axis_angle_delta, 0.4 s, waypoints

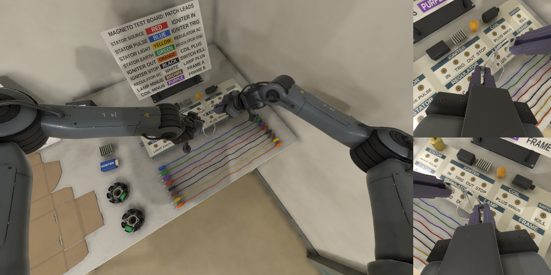R 624 -72 116, 30 58 -76, 92 -40 6, 11. L 575 24 114, 62 -19 -76, -35 -94 -5, 11. Base. Head -3 66. Camera 219 -3 736, 40 -2 -92, -5 -100 0

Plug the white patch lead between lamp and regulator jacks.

right position: 0.0 1.3 -3.0; rotation: 0.91 -0.03 -0.41 8.6; gripper: 0.0
left position: 0.9 -0.3 -3.0; rotation: -0.59 -0.73 0.33 7.9; gripper: 0.0
base: 0.0 0.0 0.0
head: -0.1 0.0
